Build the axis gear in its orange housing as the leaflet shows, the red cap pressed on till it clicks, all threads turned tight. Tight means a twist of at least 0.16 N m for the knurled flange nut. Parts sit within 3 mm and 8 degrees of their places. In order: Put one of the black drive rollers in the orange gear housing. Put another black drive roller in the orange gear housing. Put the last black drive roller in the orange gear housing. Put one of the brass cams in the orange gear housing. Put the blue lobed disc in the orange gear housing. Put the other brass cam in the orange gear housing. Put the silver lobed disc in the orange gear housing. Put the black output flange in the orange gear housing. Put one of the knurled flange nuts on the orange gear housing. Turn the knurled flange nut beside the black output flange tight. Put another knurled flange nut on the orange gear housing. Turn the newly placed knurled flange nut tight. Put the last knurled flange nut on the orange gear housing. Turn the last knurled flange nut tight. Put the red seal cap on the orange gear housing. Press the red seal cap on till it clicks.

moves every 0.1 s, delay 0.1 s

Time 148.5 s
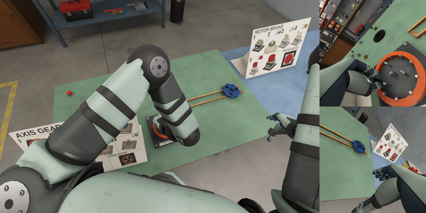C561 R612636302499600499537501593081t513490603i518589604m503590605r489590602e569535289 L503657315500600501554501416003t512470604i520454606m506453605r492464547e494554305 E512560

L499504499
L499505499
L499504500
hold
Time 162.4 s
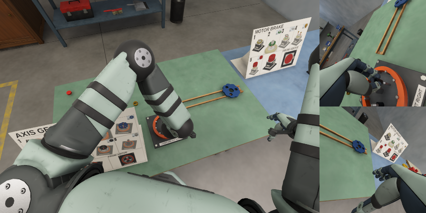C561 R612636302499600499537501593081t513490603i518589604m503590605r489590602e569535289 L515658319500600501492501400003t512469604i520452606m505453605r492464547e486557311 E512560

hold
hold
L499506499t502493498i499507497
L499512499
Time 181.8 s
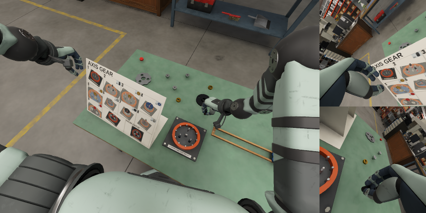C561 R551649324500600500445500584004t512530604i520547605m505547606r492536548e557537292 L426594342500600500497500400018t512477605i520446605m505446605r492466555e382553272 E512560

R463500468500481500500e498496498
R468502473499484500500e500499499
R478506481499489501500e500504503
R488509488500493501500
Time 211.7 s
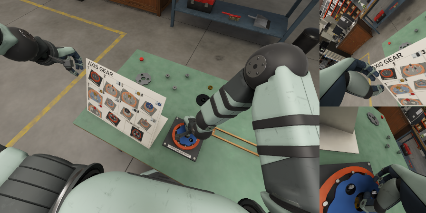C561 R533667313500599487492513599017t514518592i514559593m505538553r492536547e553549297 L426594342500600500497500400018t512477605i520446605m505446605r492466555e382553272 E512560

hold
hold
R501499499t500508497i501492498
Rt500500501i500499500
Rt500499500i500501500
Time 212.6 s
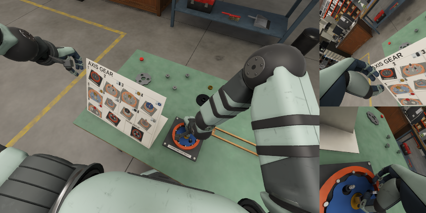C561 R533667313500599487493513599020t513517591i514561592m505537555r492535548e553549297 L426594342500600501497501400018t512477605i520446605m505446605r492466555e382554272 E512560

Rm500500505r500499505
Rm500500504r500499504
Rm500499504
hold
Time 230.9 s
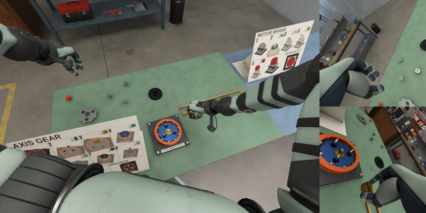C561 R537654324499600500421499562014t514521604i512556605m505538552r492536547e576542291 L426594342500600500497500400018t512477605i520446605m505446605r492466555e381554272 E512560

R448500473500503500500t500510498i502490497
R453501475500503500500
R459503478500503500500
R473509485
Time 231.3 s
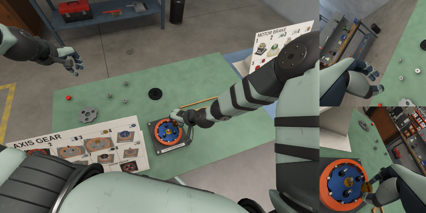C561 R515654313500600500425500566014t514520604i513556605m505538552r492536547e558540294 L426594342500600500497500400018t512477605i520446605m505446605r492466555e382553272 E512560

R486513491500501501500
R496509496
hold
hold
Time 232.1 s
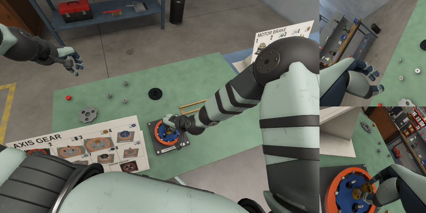C561 R511658311499600500425500567014t512520605i513556605m505538552r492536547e555544296 L426594342500600501497501400018t512477605i520446605m505446605r492466555e382553272 E512560

R502500500
hold
hold
hold
R500503498500501500500
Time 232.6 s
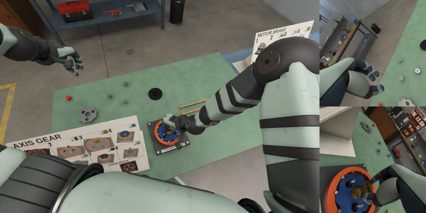C561 R511658311499600500425500567014t512520605i513556605m505538552r492536547e556544295 L426594342500600500497500400018t512477605i520446605m505446605r492466555e382553272 E512560

R500507498500502500500
R499510498500503500500
R499510499500503500500
R500508499
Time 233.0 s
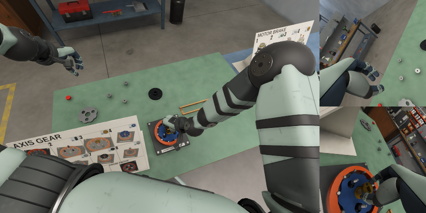C561 R510662311499600500428500569014t512520605i513556605m505538552r492536547e554548297 L426594342500600500497501400018t512477605i520446605m505446605r492466555e382553272 E512560

R501506499t502511497
R501505499501500500500
R501504499
hold
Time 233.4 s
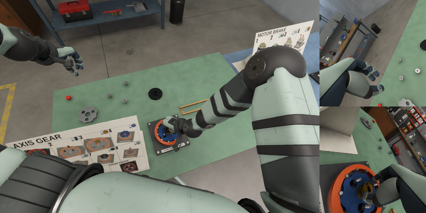C561 R510664311500600500428500570014t513521604i513556605m505538552r492536547e554550298 L426594342500600500497501400018t512477605i520446605m505446605r492466555e382553272 E512560

hold
hold
R500503498
R500507498
R501508499
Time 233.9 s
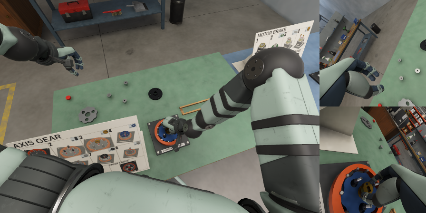C561 R510666311500600500428500570014t513521604i513556605m505538552r492536547e554552298 L426594342500600501497501400018t512477605i520446605m505446605r492466555e382553272 E512560

R501506499
R501503499
hold
hold
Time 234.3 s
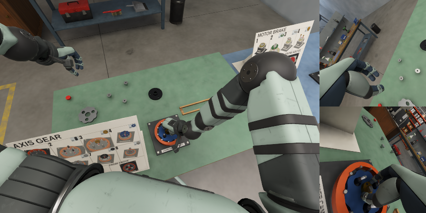C561 R510668311500600500428500570014t513521604i513556605m505538552r492536547e554554298 L426594342500600500497500400018t512477605i520446605m505446605r492466555e382553272 E512560

Li500498501
Lt500508501i499489502m500505497
Lt500520502i496477502m499517480
Lt500529499i494471498m500518465
Lt501527497i495476496m500511467
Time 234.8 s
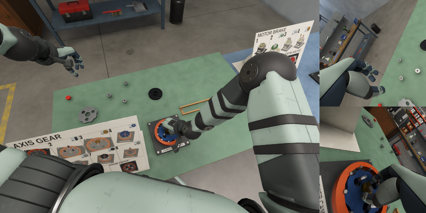C561 R510668311500600500428500570014t513521604i513556605m505538552r492536547e554554298 L426594342500600500497501400032t512489607i518429608m504458594r492466555e382553272 E512560

Li496487496m501501478
Lm501500490
Lm500500495
hold
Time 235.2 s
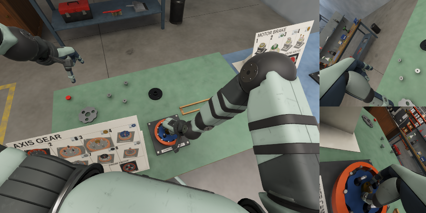C561 R510668311500600500428500570014t513521604i513556605m505538552r492536547e554554298 L426594342500600500497500400058t513509604i513415605m505463565r492466555e382553272 E512560

hold
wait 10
Rt500508498i501492498 L500503499500501500500t500494501i500502500
Rt500503499i500497499 L498508499500503500500t500491500i500505499
Rt500499500i500501500 L496514499500505500500t500489496i500508495
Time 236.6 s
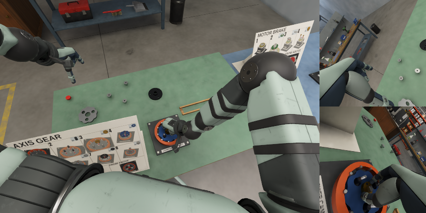C561 R510668311500600500428500570014t513521604i513556605m505538552r492536547e554554298 L426595342500600500496500400055t513508604i513416606m505464563r492466555e382554272 E512560

R500500499 L495519500500506500500t499489490i499509490
Rt500499500i500501500 L492527501500508500500t500489488i500509487
R501498499t500499500 L489536502500511500500t500489490i500509490
R501491499t500497500i500502500 L486546502500515500500t500497498i500503499e494542486
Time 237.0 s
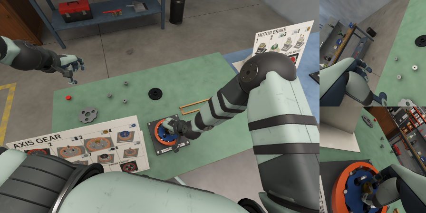C561 R510668311500600500428500570017t513519604i513558605m505538552r492536547e554554298 L422607343500600500483500401032t513491593i513430593m505464563r492466555e379568270 E512560

R501482499500501500500i500503500 L483553502501517500500t500497499i500502500m500500498r500500499e495534479
R505471498500502500500m500499502r500499502 L481556502501517500500t500497499i500499499m500500499r500500501e497524480
R513464497500504500500i500502500m500499505r500499504 L481557502501518500500t500497498i500502497e499517487
R531468496500510500500r500498505e524469486 L483556503501518500500i500502498m500500501r500500501e500508496
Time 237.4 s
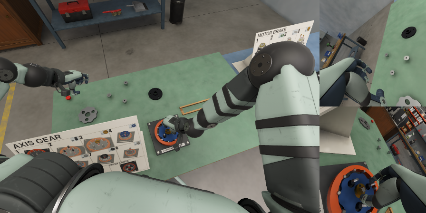C561 R513657310500600500430500572020t512517604i513561605m505537554r492535549e556543295 L415630345501600500459501409027t513488591i513432592m505464562r492466556e378580262 E512560

R550477496500516500500i500501500m500500505r500499505 L483558503500518501500t500499499i500503499
R562485495500519500500m500500505r500499504 L484557504500518501500t500498499r500500499
R565488495500521500500r500500503 L484556504501517500500t500496499i500504499m500500498r500500498
R565489494500522501500m500499503r500500502 L484550502501514500500t500501500i500501500m501500500r500500499
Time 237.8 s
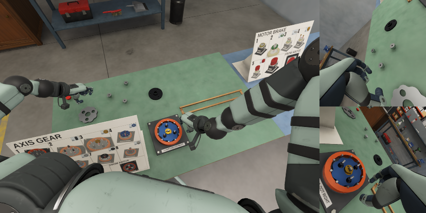C561 R536649309500600500451500587020t512517604i513562605m505537561r492534554e573535288 L407654347500600500438500422023t513485590i513435591m505463562r492466555e379574269 E512560

R564489494500521500500 L488541500501511500500t500499500i500503500m500500499
R564488494500521500500 L495531499501507500500t500501500i500499500m500500501r500500501
R565488493500521500500 L500523498i500499500
R564489493500521500500 L502511499
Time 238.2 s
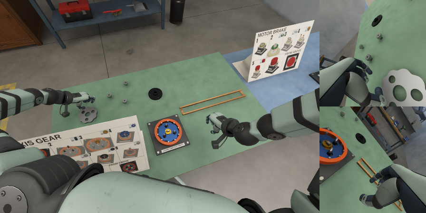C561 R559645307499600500476500597020t512516604i513562605m505536562r492534555e587531280 L403668348500600500429500429023t513485590i513436591m505464562r492466555e383570280 E512560

R564489493500521500500 L501503499500500500500
R564489494500521500500
R565489494500521499500
R561489495500520499500
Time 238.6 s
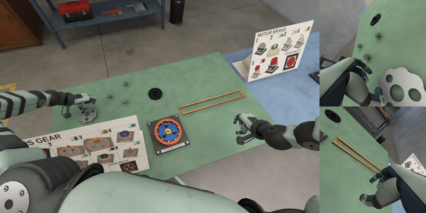C561 R588640305499600500510500599020t512516604i513562605m505536562r492534555e599525263 L403670348500600500429500429024t513486590i513435591m505464562r492466555e384571284 E512560

R555490495500518500500
R545492495500515500500
R535494496500512500500
R526495497500508500500
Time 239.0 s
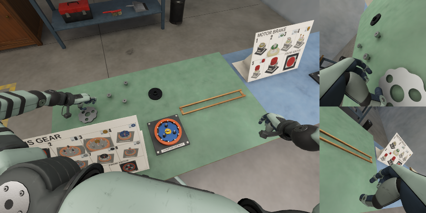C561 R608637303499600500532500595020t512516604i513562605m505536562r492534555e601522256 L403670348500600500429500429024t513486590i513435591m505464562r492466555e384571284 E512560

R519496498500506499500
R511498498
hold
hold
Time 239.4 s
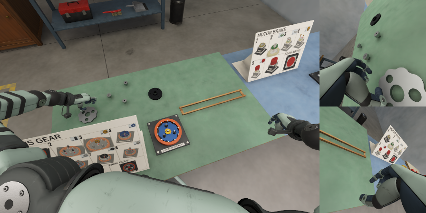C561 R613636303500600500537500593020t512516604i513562605m505536562r492534555e601522255 L403670348500600500429500429024t513486590i513435591m505464562r492466555e384571284 E512560

hold
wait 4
R500500499 L503505494
L506512489
L506517489
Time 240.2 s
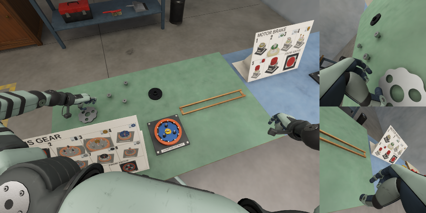C561 R613636303500600500537500593020t512516604i513562605m505536562r492534555e601522255 L404672347500600500429500429024t513486590i513435591m505464562r492466555e384571284 E512560

L504517493
L502515496
L501512498
L500507499
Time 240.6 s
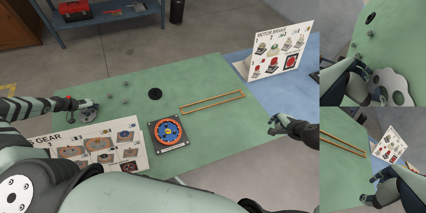C561 R613636303500600500537500593020t512516604i513562605m505536562r492534555e601522256 L405678345500600500429500429024t513486590i513435591m505464562r492466555e386574287 E512560

hold
Li500500501
L498503497t501501501
L498502497
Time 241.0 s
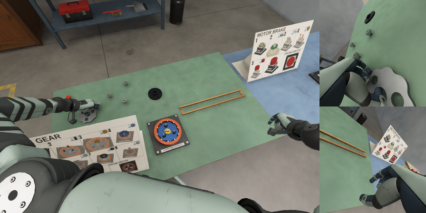C561 R612636303500600500537500593020t512516604i513562605m505536562r492534555e601522256 L405679345500600501429500429023t513485590i513435591m505464562r492466555e386575288 E512560

R499499499 L498500497
L498498496i500500501
L497498496t500502500
L496499495
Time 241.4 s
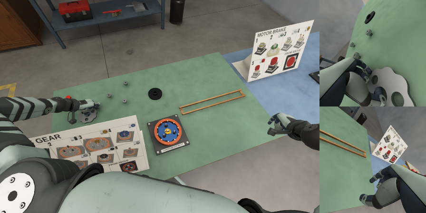C561 R612636303500600500537500593020t512516604i513562605m505536562r492534555e601522255 L405679345500600500429500429023t513485591i513435591m505464562r492466555e386574287 E512560

L497502496
L499504497
L499505497t500502500
L499504497500500499500
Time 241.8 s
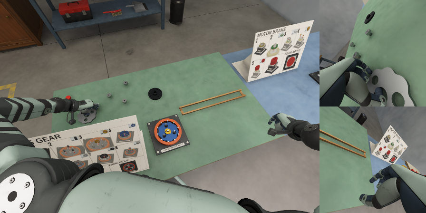C561 R612636303500600500537500593020t512516604i513562605m505536562r492534555e601522256 L405679345500600500429500429024t513486591i514436591m505464562r492466555e386574287 E512560

hold
hold
Li500501500
Li500505500
hold
